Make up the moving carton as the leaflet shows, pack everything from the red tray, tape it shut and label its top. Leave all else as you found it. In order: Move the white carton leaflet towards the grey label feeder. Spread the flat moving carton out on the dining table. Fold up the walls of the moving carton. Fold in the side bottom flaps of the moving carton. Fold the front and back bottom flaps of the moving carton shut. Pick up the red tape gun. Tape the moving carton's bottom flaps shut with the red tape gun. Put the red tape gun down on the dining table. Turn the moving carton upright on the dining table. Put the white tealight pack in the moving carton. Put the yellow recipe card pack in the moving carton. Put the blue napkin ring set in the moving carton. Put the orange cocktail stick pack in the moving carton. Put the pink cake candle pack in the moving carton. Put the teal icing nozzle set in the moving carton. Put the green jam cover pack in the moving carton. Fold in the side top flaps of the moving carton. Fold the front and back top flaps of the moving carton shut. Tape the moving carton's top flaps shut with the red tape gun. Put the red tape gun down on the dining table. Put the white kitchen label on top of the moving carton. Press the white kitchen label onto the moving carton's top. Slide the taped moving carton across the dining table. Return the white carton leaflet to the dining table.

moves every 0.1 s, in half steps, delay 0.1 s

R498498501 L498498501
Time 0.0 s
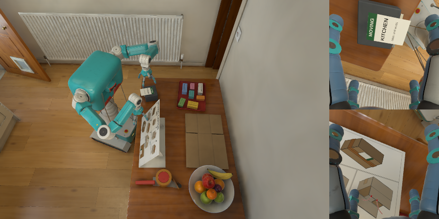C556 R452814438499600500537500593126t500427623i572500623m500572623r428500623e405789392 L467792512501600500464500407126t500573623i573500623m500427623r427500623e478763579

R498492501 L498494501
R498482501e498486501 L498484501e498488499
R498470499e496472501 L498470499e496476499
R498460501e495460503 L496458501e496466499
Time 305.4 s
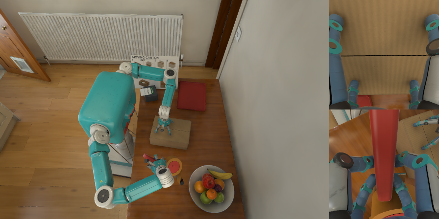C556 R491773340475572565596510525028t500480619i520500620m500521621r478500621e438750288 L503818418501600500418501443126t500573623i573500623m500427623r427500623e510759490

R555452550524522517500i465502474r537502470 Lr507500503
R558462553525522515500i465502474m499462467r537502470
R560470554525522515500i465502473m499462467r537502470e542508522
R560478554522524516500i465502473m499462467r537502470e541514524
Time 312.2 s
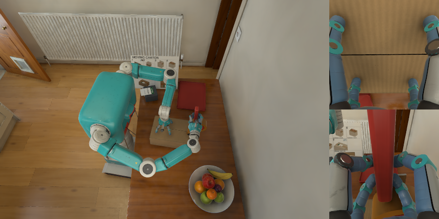C556 R552765409516506599572568484029t500479621i520500620m500521621r478500621e478774330 L503817418501600500418501443125t500571624i571500624m500433625r431500624e510758489

R482502504498500493500i468505476m498462465r537504471 L498462514498498501500t500489499i490500499m500508498r510500499
R471506507498500491500i468505476m498462465r537504471 L500432529496494501500t500489499i490500499r509500499
R465508507498500491500i468505476m498462465r537504471 L505438559490486497500t500490499i490500499m500507498r509500499
R461508506497500489500i468505476m498462465r537504471 L508462583485476496500t500493500i489500500m500510499r510500499
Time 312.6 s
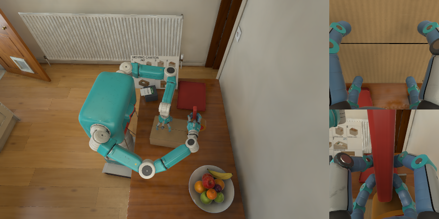C556 R549765410516506598574565484029t500479621i520500620m500521621r478500621e476776327 L503810422501600499419500441108t500562623i561500623m500440624r439500624e511754494

R448510509495500480500i468505476m498462465r537504471 L515478591480472497500t500494500i488500500m500511500r511500500
R435512511495500474500i468505476m498462464r537504471 L524484585480472497500t500494500i488500500m500512500r512500500
R429516510495500472500i468505476m498462464r537504471 L548486567482472497500t500494500i488500500m500512500r512500500
R429518510495500472500i468505476m497462464r537504471e462522463 L573488545482472497500t500493500i488500500m500512500r512500500
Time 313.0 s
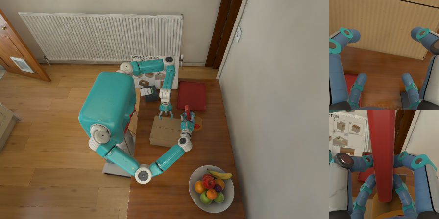C556 R536765412518506598585550482029t500478621i520500620m500521621r478500621e469782319 L508804442506599484434492425085t500552623i546500623m500453623r453500623e506753524

R431522510493500473500t499520490i468505476m497462464r537504471 L587492522480472497500t500492500i488500500m500512500r512500500
R431526510493500473500i468505476m497462464r537504470 L590496504480472497500t500491500i488500500m500512500r512500500
R431532510495500474500i468505476m497462464r539504468 L592496496481472495500t500490500i495500500m500505500r505500500
R433534509495500474500i468505476m497462464r539504468 L592496490481472495500t500488500i495500500m500505500r506500500
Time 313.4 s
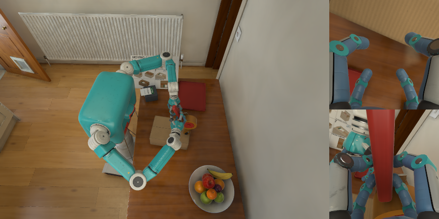C556 R521769414520505598594527480029t500478621i519500620m500521621r478500621e461786312 L527802445513595472451482415062t500542623i533500623m500467623r467500623e504755531

R433538509494498476500i469505476m497462464r539504468 L587496478480472497500t500488500i497500500m500503500
R435542509494498478500i469505476m497462464r539504468 L582500464480472497500t500487496i477500492m500522492r523500492
R437544510496500478500i469505477m497462464r539504468 L576502450483470495500t500497500i498500500m500502500r501500500
R439548510496500478500i469505477m497462464r539504468 L567502437483474495500t500492498i490500497m500510497r509500497
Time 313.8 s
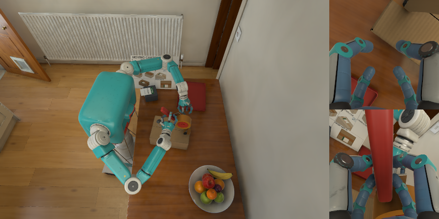C556 R509775416520504598598506480029t500478621i519500620m500520621r478500621e455790310 L544802441521590463467471410041t500529622i525500622m500474622r475500622e505758527

R442552509496500478500t499521489i469505477m497462464r539504468e460528487 L563502430488484497500t500502502i509500503m500491503r491500503
R444554508495500480500t499521489i470505478m497462464r539504468 L555502434495492496500
R447556506495500482500t499521489i470505478m497462464r539504468 L532500457i508500502
R452552508496500484500t499521489i470505478m497462464r539504468
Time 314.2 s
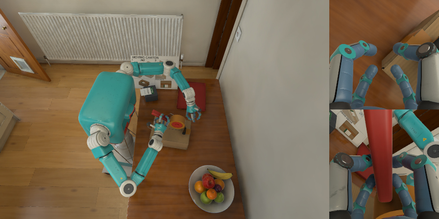C556 R496785418522502598595478479030t500477621i519500620m500521621r479500621e444799307 L560803425529586459478464409041t500528623i526500623m500473623r474500623e510761510

R469536506497500495500i470505478m497462464r539504468
Ri470505478m497462464r539504468 Lr499500500
Ri470505478m497462464r539504468
Ri470505478m497462464r539504468
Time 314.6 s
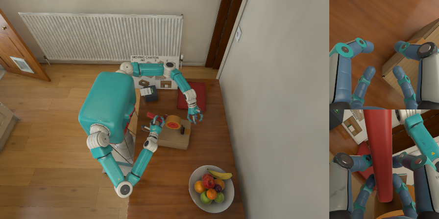C556 R491790419522502598592468480030t500477621i519500620m500521621r479500621e441802308 L560803425529586459478464409044t500528623i528500623m500471623r472500623e510761510

R500504500i470505479m497462464r539504468
R499496498i471505479m497462464r539504468
R499490498i471505479m497462464r539504468
R498492499i470505478m497462463r537505471
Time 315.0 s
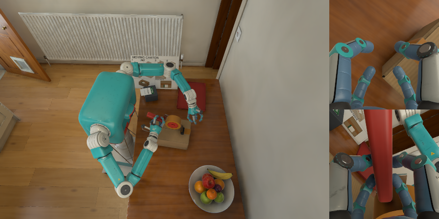C556 R491789419522502598593470480030t500478621i519500620m500521621r479500621e442800307 L560803425529586459478464409044t500528623i528500623m500471623r471500623e510761510

Ri470505478m497462463r537505471
Ri471505478m497462463r537505471
Rt499521489i471505479m497462464r537505471
Rt499521489i471505479m497462464r537505470 B499500500
Rt499521489i471505479m497462464r538505470 B492500500
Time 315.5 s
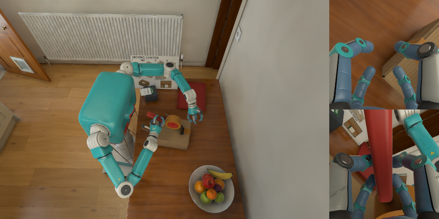C556 R491789419522503598593471480030t500478621i519500620m500521621r479500621e442800307 L560803425529586459478464409044t500528623i528500623m500471623r471500623e509761510

Rt499521488i471505479m497462463r538504469 B479500499
Rt499521488i471505479m496462463r539504467 B466500499
Rt499521488i471505479m496462463r538505469 B456500498
Ri471505479m496462463r537505471 B447500498
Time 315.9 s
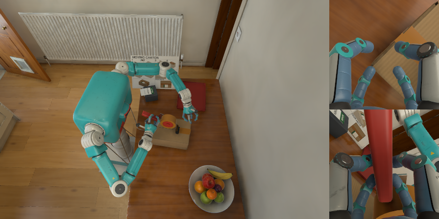C556 R477789422522503598593470480030t500478621i519500620m500521621r479500621e428800309 L546803427529586459478464409044t500528623i528500623m500471623r471500623e496761512

R500500500i471505479m496462463r537505471 B441500497
Ri471505479m496462463r539504467 B440500497
Ri471505479m496462463r537505470 B442500497
Rt499521489i471505480m496462464r537505472 B447500496
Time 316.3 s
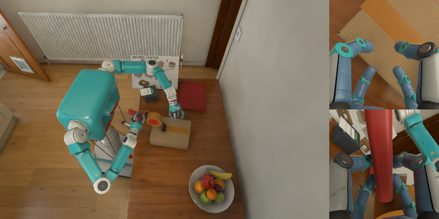C556 R451789426522503597593470480030t500478621i519500620m500521621r479500621e403800313 L521803431529586459478464409044t500528623i528500623m500471623r471500623e471761516

Ri471505479m496462463r537505470 B456500497
Rt499521489i471505480m496462463r538505469 B467500498
Rt499521489i471506480m496462463r537505472 B481500498
Rt499521489i471506480m496462463r537505472
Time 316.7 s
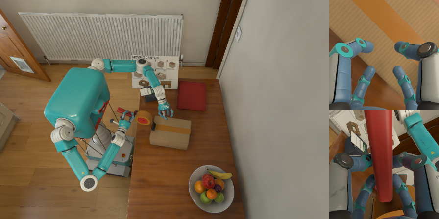C556 R437789428523503597593470479030t500478621i519500620m500521621r479500621e390800316 L507803433529586459477464409044t500528623i528500623m500471623r471500623e458761518

Rt499521489i471506480m496462463r537505472
Rt499521489i472506480m496462463r538505469
Rt499521489i472506480m496462463r539504467
Rt499521489i472506480m496462463r538505470
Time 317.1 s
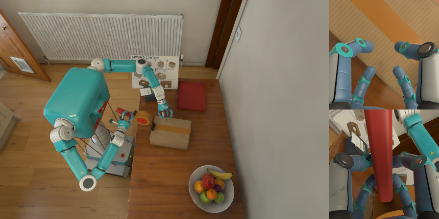C556 R437789428523503597593470479030t500478621i519500620m500521621r479500621e387800316 L506803433529586459477464409044t500528623i528500623m500471623r471500623e457761518

Rt499521489i472506480m496462463r536505472
Rt499521489i472506480m496462463r537505472
Rt499521489i472506481m496462463r538505470
Rt499521489i472506481m496462463r538505470
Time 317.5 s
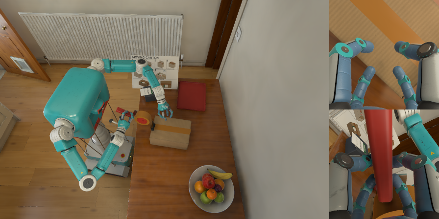C556 R437789428523503597593470479030t500478621i519500620m500521621r479500621e388800316 L506803433529586459477464410044t500528623i528500623m500471623r471500623e457761518

Rt499521489i472506481m496462463r537505471
R500496500500500500500t499521489i472506481m496462463r537505472 L500506500 B500500500
Rt499521489i472506481m496462463r537505471 L503524497
R494500500501500498500t499520489i472506481m496462463r536505472 L504536495
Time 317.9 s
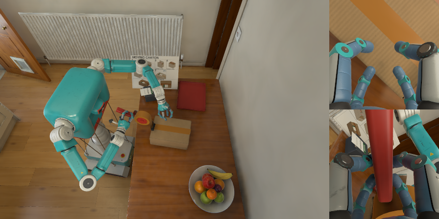C556 R437789428523503597593469479029t500478621i519500620m500521621r479500621e388800316 L507805433529586459477464409044t500528623i528500623m500471623r471500623e457761518

R480510499498500491500t499520489i472506480m496462463r536505472 L503538497
R466516501497500487500t499520489i472506480m496462463r536505472 L502534499
R460516504498500485500t499520489i472506481m496462463r536505472 L500526500
R457518505497500487500t499520489i472506481m496462463r536505472 L498520499
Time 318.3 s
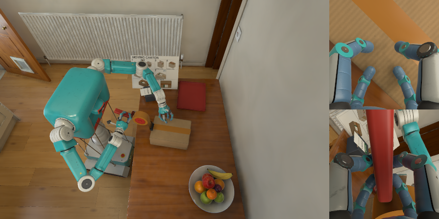C556 R431792428523502597590461480029t500478621i519500620m500520621r478500621e383803315 L508814432529586459477464409044t500528623i528500623m500471623r471500623e456766517

R455518506497500487500t500526483i466500473m500464471r537500471 L498518499
R461518506498500485500 L496518499
R478524504498500485500
R491528502498500485500 Lm500497502
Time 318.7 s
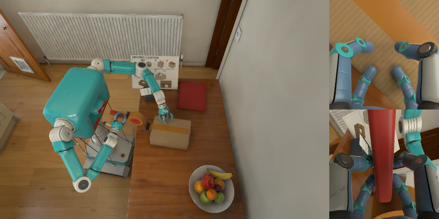C556 R424797429523501597587454480028t500478621i519500620m500520621r478500621e378805315 L508815432529586458477464410041t500528623i528500623m500474622r474500622e456767516

R494528500497500487500 Lm500496502r497500502
R494528500497500487500 Lm500495503r496500502
R494530500497500487500 Lm500494503
R500528500497500487500 Lr495500503
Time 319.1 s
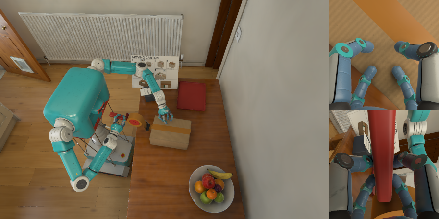C556 R422805430523501597582446481028t500479621i520500620m500520621r478500621e370811318 L508815432529586458477464410041t500528623i528500623m500474622r474500622e456767516

R511522499499500489500 Lm500493503r494500503
R519518497498500491500 Lm500492503
R522518496498500491500 Lr493500503
R517514498498500491500 Lm500491504
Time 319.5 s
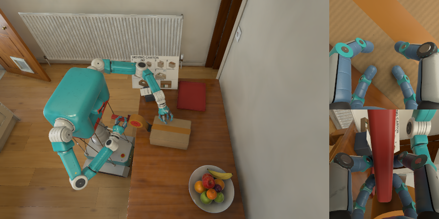C556 R425810429523500597579441482028t500479621i520500620m500520621r478500621e367815322 L508815432529586458477464410041t500528623i528500623m500474622r474500622e456767516

R511504499 Lm500490504r492500503
Lm500489503r491500503
hold
Lm500488503r490500502
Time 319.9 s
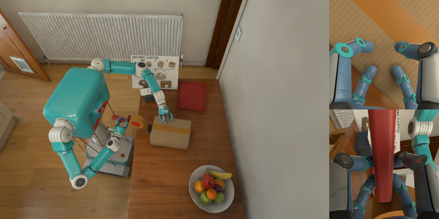C556 R425811429523500597578440482028t500479621i520500621m500520621r478500621e367816323 L508815432530586458477464410041t500528623i528500623m500474623r474500623e456767516

Lm500487503
R508498500 Lr489500502
R508504502 Lm500486503
R508514502 Lm500485503r488500503
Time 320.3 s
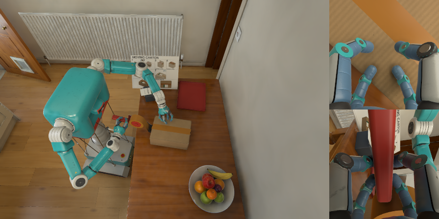C556 R425812430523500597578440482028t500479621i520500621m500520621r478500621e367816323 L508815432530586458477464410041t500528623i528500623m500474623r474500623e456767516

R506524500
R507528498 Lm500484503r487500503
R511512497499502502500 L499516502
R520476495501502513500 Lm500484503
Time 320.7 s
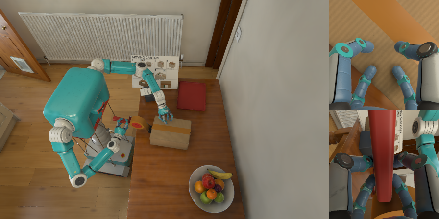C556 R425817430523500597579442482028t500479621i520500620m500520621r478500621e364819326 L508815432530586458477464410041t500528623i528500623m500474623r473500623e456767516

R528450495502502521500 Lm500483503r486500503
R533442494503502526500e565454468
R537442493503502526500e566450470 Lm500482503
R539442492504500524500e563450476 Lr486500503
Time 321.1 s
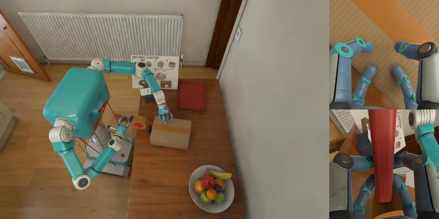C556 R430808429523502597589459480028t500479621i520500620m500520621r478500621e373813321 L508815431529586458476464410042t500528623i528500623m500473623r473500623e456767516

R543446493504500522500e557454482 Lm500482503r485500502
R545448494504502522500 Lm500481503
R548450492502502521500
R552452491502502521500
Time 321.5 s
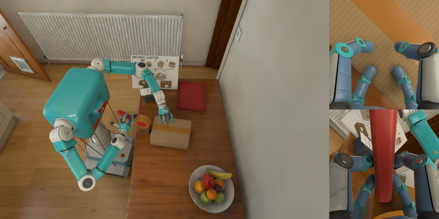C556 R438796428522504598597485479028t500479620i520500621m500520621r478500621e388799316 L508815431529586458476464410043t500528623i528500623m500473623r471500623e456767516

R555456490504502522500 Lm500481503r486500503
R555458490504502522500
R556462491502500521500
R558464491502500521500 Lm500480503
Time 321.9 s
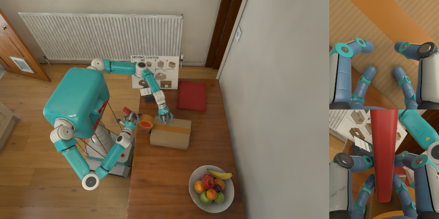C556 R449788426520505598597509479028t500479620i520500621m500520621r478500621e396793316 L508815431529586458477464410043t500528623i528500623m500472623r471500623e456767516

R550470491502502515500
R533484492
R516494496498502493500
Lm500480503
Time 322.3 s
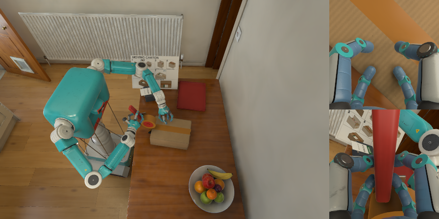C556 R454785425520506598596520479027t500479620i520500621m500519621r477500621e399790317 L508815431529586458476464410043t500528623i528500623m500472623r471500623e456767516

hold
R493494496 L498512506t500499500i499500500m500494502r496500501
R461488489 L498500506t500492497i488500496m500509497r510500497
R444482470 L498488506t500481492i474500488m500525489r526500489
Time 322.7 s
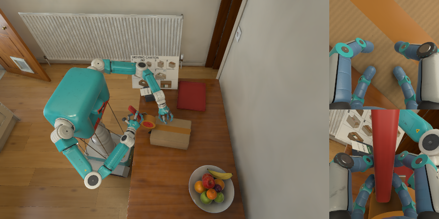C556 R453785424521506598596519478027t500479620i520500621m500519621r477500621e399790316 L508815431529586458477464410042t500528623i528500623m500473623r471500623e456767516

R452482441e440492455 L497474503t500473485i464500477m500537477r538500477
R470484419500500494500e429500458 L498464501499498498500t500480489i473500483m500529482r529500482
R480488412 L498468501t500515508i519500510m500482509r482500509
R485488411 L499470504499498498500
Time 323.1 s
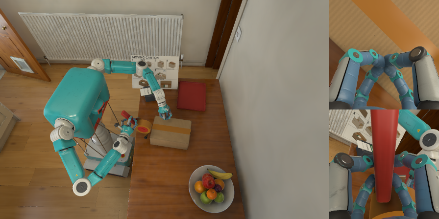C556 R444782408521506598596516478027t500479620i520500621m500519621r477500621e383788305 L508809432530586459478464409005t500510616i506500615m500492615r493500615e457764517

R485486411 L499472510497496495500
R493498426494498492500 L500476516496494493500m500492503
R515526454479496480500 L501480519496494493500
R531548477469494471500 L504480518496494493500
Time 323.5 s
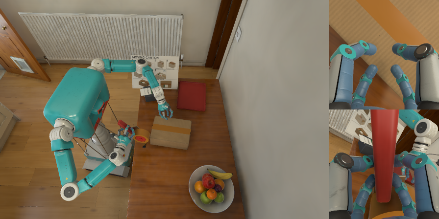C556 R443784393520511597597509479027t500479620i520500621m500519621r477500621e373787301 L508804435535583458479463410036t500525623i524500623m500476623r476500623e456762522

R534554482465494468500 L504480518498494493500
R533554478463492467500e526486503 L501480519498494493500
R532552473463490469500e527482501 L501484521496494493500
R534552468462490471500 L501488525496494493500
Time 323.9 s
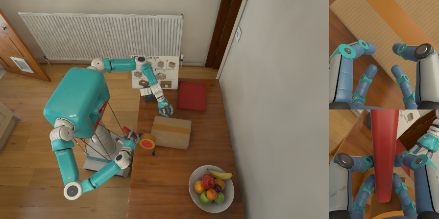C556 R451797388519532593597482487027t500479620i520500621m500519621r477500621e379785302 L509801439542580457481461410036t500525623i525500623m500476623r475500623e455761527

R532554465462488473500 L501490525496494493500
R531552461460488472500 L502488523496494493500
R532550457459486474500 L502488523496492493500
R532546451458486478500 L501488525496492493500
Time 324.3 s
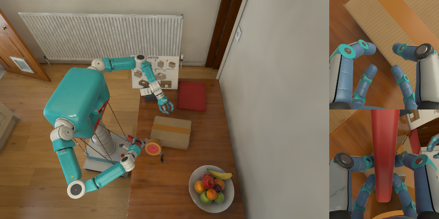C556 R458808380518552584593464502027t500479620i520500621m500520621r477500621e383783303 L510799444547577457483460410036t500525623i525500623m500476623r475500623e454762531

R531544446458484480500 L503490526498494493500
R528542443458484480500 L503492526498494493500
R527540439457484482500 L501490525496494493500
R527534433459482485500 L501490525496494493500
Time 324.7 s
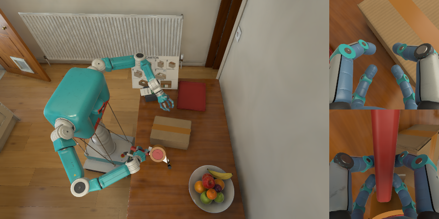C556 R465821366516575564585457529027t500479620i520500621m500520621r477500621e390778304 L511797450554573458486458410036t500525623i525500623m500476623r475500623e452762537

R526528428458482487500 L503490526496494493500
R524524426457482490500 L504490524496494493500
R522520421455482492500 L501490525496494493500
R521514416456482494500t500524485m500464470 L501492525496494493500
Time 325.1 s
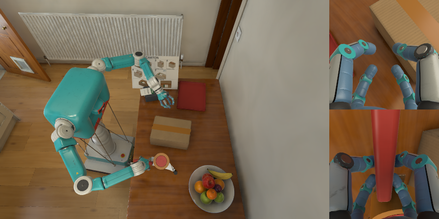C556 R471828349514591539577466554027t500479620i520500621m500520621r478500621e395774306 L513796455560568458488456411036t500525623i525500623m500476623r475500623e449762542

R518506412455482496500e524468504 L501490525496492493500
R516500411457482499500 L501490525498492493500
R513492408456482501500 L503490526498494493500
R508498425464486503500 L502492521498496493500
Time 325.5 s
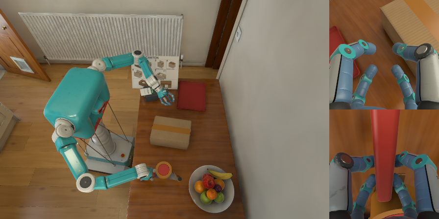C556 R474830328509599509568488572027t500479620i520500620m500520621r478500621e400768307 L514794461566564460490455412036t500525623i525500623m500476623r475500623e447763547

R504518462482494499500
R500532492
R498530501 L498496499
R499522502
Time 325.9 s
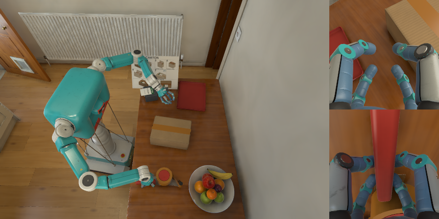C556 R475836323508600501566494575027t500479620i520500620m500520621r478500621e401770309 L514794462567563460490454412036t500525623i525500623m500476623r475500623e446763548

R498516501
R498514501501500498500 L498496501
R498514501
R499514502502500501500t500514493i478500488m500477486r524500487
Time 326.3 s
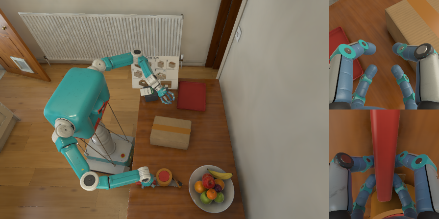C556 R475840323507600501566495575027t500479620i520500620m500520621r478500621e401772310 L514794462567563460490454412036t500525623i525500623m500476623r475500623e446763548

Rt500501499i498500499m500497499r503500499
Rt500499500i501500500m500501500r499500500
Rt500498500i503500500m500502500r497500500
Rt500498500i503500500m500503500r496500500
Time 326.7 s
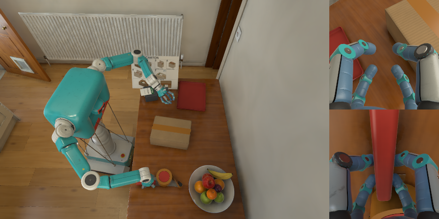C556 R475842323507600502566494575032t500476621i522500621m500522622r476500622e402773310 L514794462567563460490454412036t500525623i525500623m500476623r475500623e446763548

Rt500493501i509500501m500510501r492500501
Rt500487502i514500502m500515501r488500501
Rm500512501r491500501
Rt500494501i507500501
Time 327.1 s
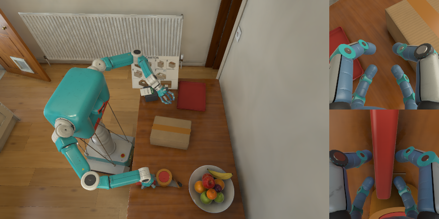C556 R475841323507600502566494575052t500467622i532500622m500532623r467500623e402773310 L514794462567563460490454412036t500525623i525500623m500476623r475500623e446763548

Rm500502500
hold
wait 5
R498456501
R497416503
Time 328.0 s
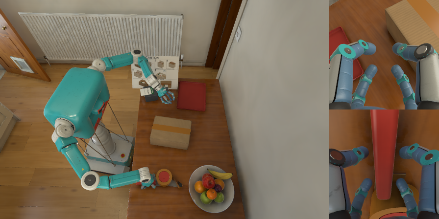C556 R475839323507600502566494575059t500463623i536500623m500536623r464500623e401772310 L514794462567563460490454412036t500525623i525500623m500476623r475500623e446763548

R492400514
R482408526e490450483
R478412535e490452485
R473416545
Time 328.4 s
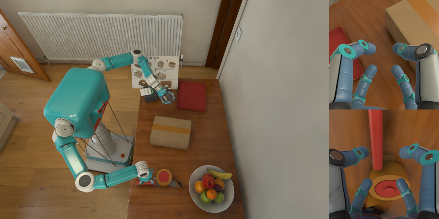C556 R473821327507600501566494575059t500463623i536500623m500536623r464500623e400764307 L514794462567563460490454412036t500525623i525500623m500476623r475500623e446763548

R472418548500500500500
R473424545
R482452528
hold
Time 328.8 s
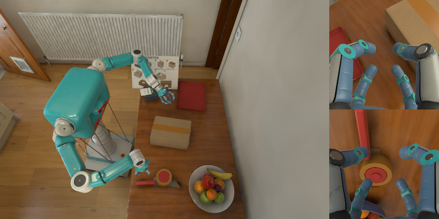C556 R467804337508600501566494575059t500463623i536500623m500536623r464500623e399755305 L514794462567563460490454412036t500525623i525500623m500476623r475500623e446763548

hold
hold
B499500500
B491500500
